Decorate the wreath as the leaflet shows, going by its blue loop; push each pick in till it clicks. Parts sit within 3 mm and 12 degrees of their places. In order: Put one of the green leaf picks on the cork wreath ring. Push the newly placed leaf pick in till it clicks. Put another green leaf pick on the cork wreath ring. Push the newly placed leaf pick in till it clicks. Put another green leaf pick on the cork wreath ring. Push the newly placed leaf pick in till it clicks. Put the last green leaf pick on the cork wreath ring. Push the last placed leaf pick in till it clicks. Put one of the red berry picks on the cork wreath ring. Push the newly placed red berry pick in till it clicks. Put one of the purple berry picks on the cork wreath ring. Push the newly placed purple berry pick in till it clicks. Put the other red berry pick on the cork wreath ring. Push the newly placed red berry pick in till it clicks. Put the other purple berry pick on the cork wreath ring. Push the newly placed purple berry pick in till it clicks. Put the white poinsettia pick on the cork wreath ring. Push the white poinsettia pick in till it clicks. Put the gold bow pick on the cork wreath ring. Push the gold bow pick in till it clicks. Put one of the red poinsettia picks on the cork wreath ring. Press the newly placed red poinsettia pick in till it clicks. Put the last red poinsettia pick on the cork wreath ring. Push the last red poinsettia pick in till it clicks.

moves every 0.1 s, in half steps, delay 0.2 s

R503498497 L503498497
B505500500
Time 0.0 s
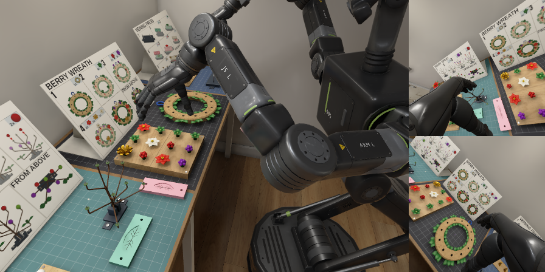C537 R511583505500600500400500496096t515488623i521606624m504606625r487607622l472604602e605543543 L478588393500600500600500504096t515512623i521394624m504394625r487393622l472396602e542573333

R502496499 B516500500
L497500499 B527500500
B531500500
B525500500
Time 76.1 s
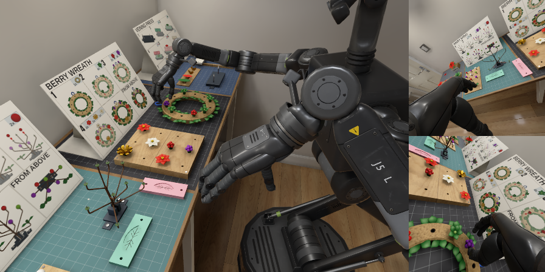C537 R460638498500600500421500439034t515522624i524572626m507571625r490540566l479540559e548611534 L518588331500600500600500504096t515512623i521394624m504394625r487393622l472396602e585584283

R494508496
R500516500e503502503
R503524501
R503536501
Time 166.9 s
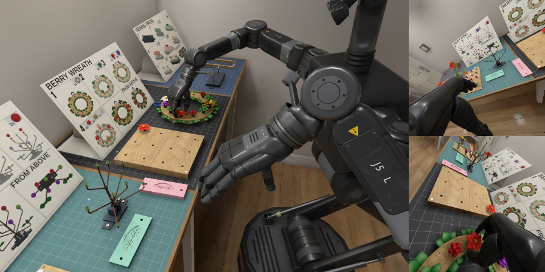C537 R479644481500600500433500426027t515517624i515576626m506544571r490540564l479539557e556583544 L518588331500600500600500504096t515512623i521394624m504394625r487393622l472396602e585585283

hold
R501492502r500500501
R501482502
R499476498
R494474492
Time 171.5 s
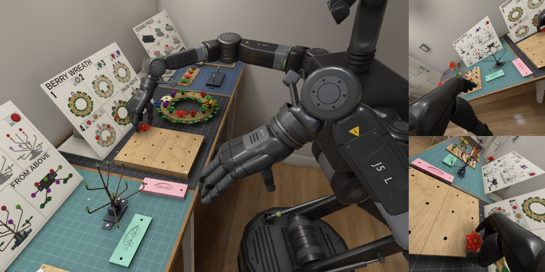C537 R445644456500600500442500418029t515516625i515577626m506544574r490540566l479539559e526587511 L518588331500600500600500504096t515512623i521394624m504394625r487393622l472396602e585584283

Rt500506499i500494499
Rt500501499i500497499
Rt500505499i500494499m500500499r500500499
Rt500510498i501490498m500500497r500500497l500500498
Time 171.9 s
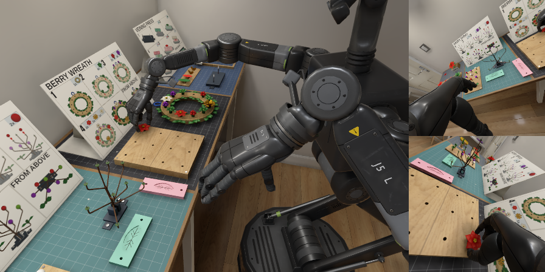C537 R445644456500600500442500418022t515521625i515572626m506544574r490540566l479539559e526587511 L518588331500600500600500504096t515512623i521394624m504394625r487393622l472396602e585584283

Rt500513498i501488498l501500497
R503488501m500500497r500500497
R503472501t501512498i501489498m500500497r500500497l501501497
R504454505m500500497r500500497e503474503
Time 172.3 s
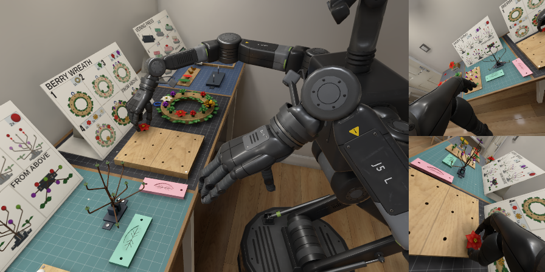C537 R445644456500600500442500418019t515523624i515570625m506544571r490540563l479539557e526587511 L518588331500600500600500504096t515512623i521394624m504394625r487393622l472396602e585584283

R507442510m500500497r500500497l500500498e505468507
R520440531m500500497r500500497l500500498e519468529
R538448558500504500500
R550464581500506500500m500500497r500501498l500501498
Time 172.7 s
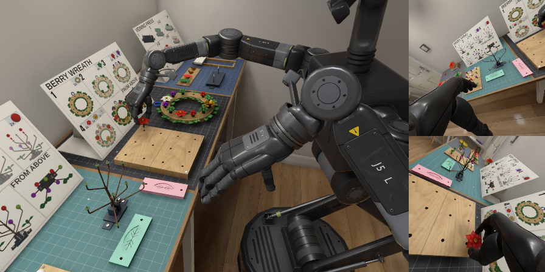C537 R446634458500600500442500418018t515524624i515570625m506544568r490540560l479540554e528581514 L518588331500600500600500504096t515512623i521394624m504394625r487393622l472396602e585584283

R555482590500506500500
R557494593499506498500
R558498591499506498500m500501498r499501499l500501499e565498566
R557498589500506500500
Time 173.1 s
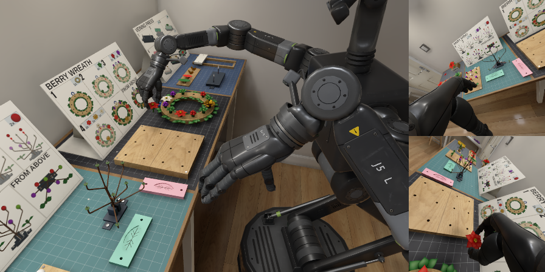C537 R457628475499600500439500421018t515524624i515569625m506544565r491541558l479540552e541579531 L518588331500600500600500504096t515512623i521394624m504394625r487393622l472396602e585584283

R555498590500508500500
R557500593499508498500r500501499
R557498593500506500500
R558498591500506500500
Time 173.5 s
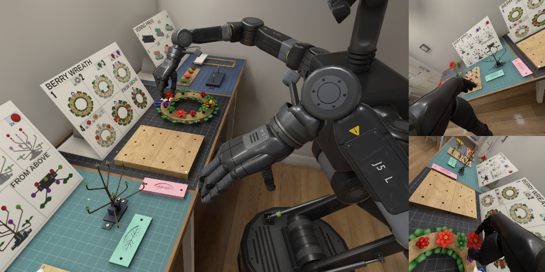C537 R469628495500600500434500425018t515524624i515569625m506545563r490541557l478541551e557581544 L518588331500600500600500504096t515512623i521394624m504394625r487393622l472396602e585584283

R558500591499506498500
R556500587499506498500
R556502585502506499500
R546508574502506499500
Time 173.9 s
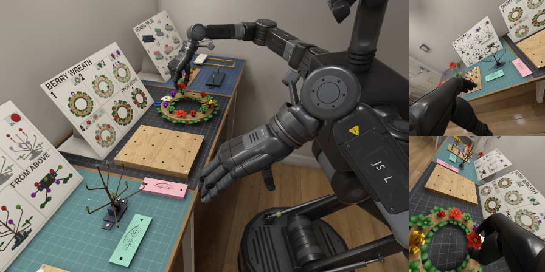C537 R481628515500600499431499428018t515524624i515569625m506545563r490542556l478541551e572584552 L518588331500600500600500504096t515512623i521394624m504394625r487393622l472396602e585584283

R533516551
R520514531500502500500
R507506512
hold
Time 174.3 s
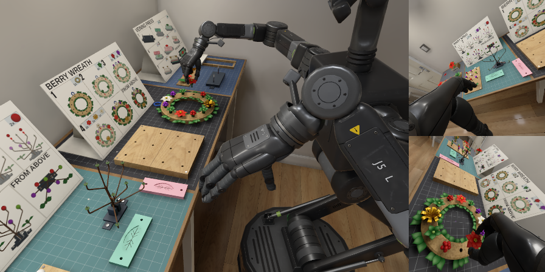C537 R490631529500600500429500430018t515524624i515569625m506545563r490542556l478541551e582586554 L518588331500600500600500504096t515512623i521394624m504394625r487393622l472396602e585584283

hold
hold
hold
hold
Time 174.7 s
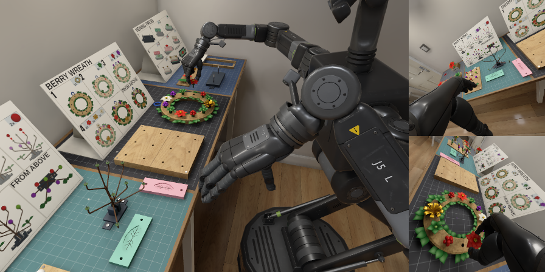C537 R490632529500600500428500430018t515524624i515569625m506545563r490542556l478541551e582586554 L518588331500600500600500504096t515512623i521394624m504394625r487393622l472396602e585584283

R499498498
R498498496
hold
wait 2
R504510498t501507498i501493498r500501499
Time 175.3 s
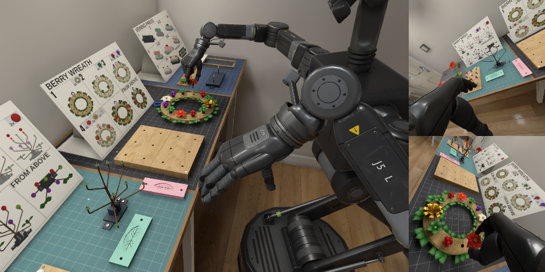C537 R489632529500600500428500430018t515524624i515569625m506545563r490542556l478541551e582586554 L518588331500600500600500504096t515512623i521394624m504394625r487393622l472396602e585584283

R504524498t501505499i501495499r500501500
R504532498t501504499i501496499m500500502r500500501l500500501
R502530499t500503500i500497500m500499503r500499502l500499502
R502524499t500502500i500498500m500499504r500499503l501499503
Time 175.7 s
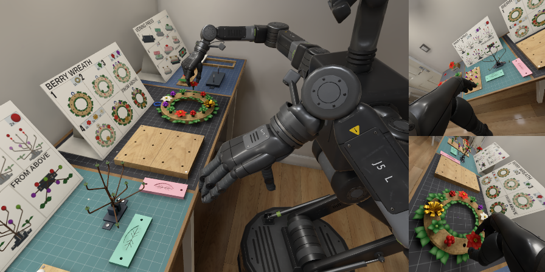C537 R490636529500600500428500430019t516523624i515570625m506545563r490543556l478541551e582587554 L518588331500600500600500504096t515512623i521394624m504394625r487393622l472396602e585584283

R500518500m500499504r500499503l501499503
R502522499t500502500m500500503r500499503
R502522499i500498500m500500503r500499503l500499502
R502514499
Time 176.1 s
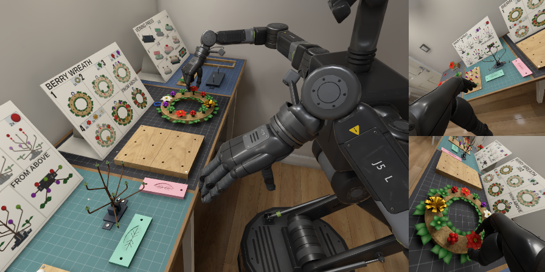C537 R490642529500600500428500430021t515522625i515571625m506544568r490541560l479540555e582588554 L518588331500600500600500504096t515512623i521394624m504394625r487393622l472396602e585584283

R500504500m500500502r500500502l500500502
Rt500502499m500500502
hold
Ri500498500
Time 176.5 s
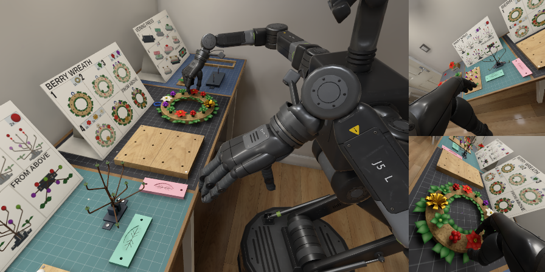C537 R490644529500600500428500430021t515521625i515572626m506543570r490541563l478540557e582588554 L518588331500600500600500504096t515512623i521394624m504394625r487393622l472396602e585584283

Rt500501500i500499500m500500499
Rt500500501i500501500
Rt500499501i500501500
Rt500498500i500502500
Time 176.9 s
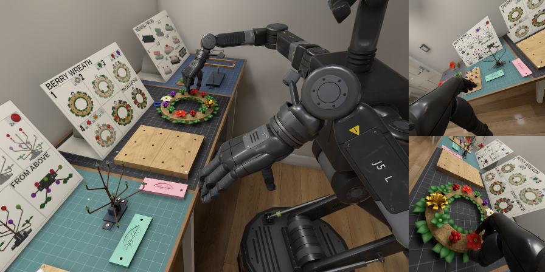C537 R490644529500600500428500430022t515520625i515572626m507543570r490541563l478540557e582588554 L518588331500600500600500504096t515512623i521394624m504394625r487393622l472396602e585584283

Rt500497500i500503500
Rt500495500i500506500m500500501
Rt500496500m500500502r500500502l500499501
Rm500500503l500500501
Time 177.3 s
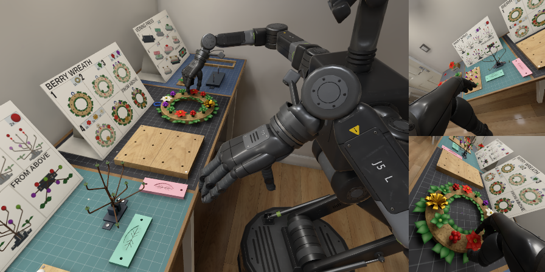C537 R490644529500600500428500430027t515517625i515576626m507543570r490541563l478540557e582588554 L518588331500600500600500504096t515512623i521394624m504394625r487393622l472396602e585584283

Rm500500503l500500502
Rr500499502
hold
R502496499l501499501
R502488499
R499480498
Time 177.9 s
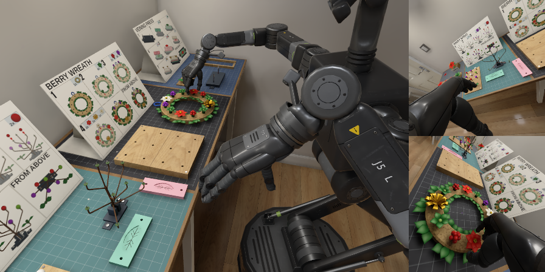C537 R490644529500600500428500430031t515515625i515579626m507543574r490540566l478540559e582588554 L518588331500600500600500504096t515512623i521394624m504394625r487393622l472396602e585584283

R495478493
R490480487
R481488480e477490497
R476494475
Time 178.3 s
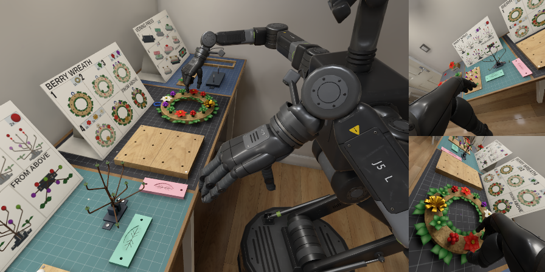C537 R489640528500600500428500430031t515515625i515579626m507543574r490540566l479539560e581588554 L518588331500600500600500504096t515512623i521394624m504394625r487393622l472396602e585584283

R479498481
R489504489
R498512494
R501520497
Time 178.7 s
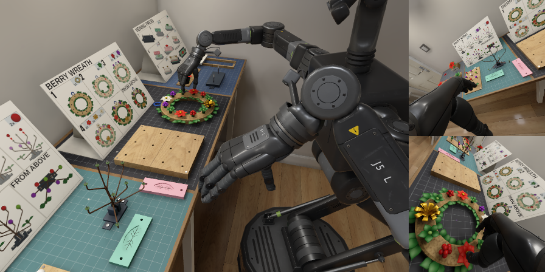C537 R485640524500600500428500430031t515515625i515579626m507543574r490540566l479539560e576586553 L518588331500600500600500504096t515512623i521394624m504394625r487393622l472396602e585584283

R502528499i500500499
R503538501t500503500
R503540503499500498500t501504500
Rt502506500
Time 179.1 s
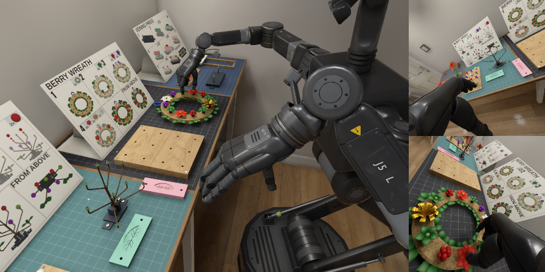C537 R484641523499600501428500431034t513511624i515578625m507543574r490540566l479539560e575586553 L519588331500600500600500504096t515512623i521394624m504394625r487393622l472396602e585584283

Rt503506500
Rt503507500
R502530506t503502501i500504501
R503504503t503496501i500510500
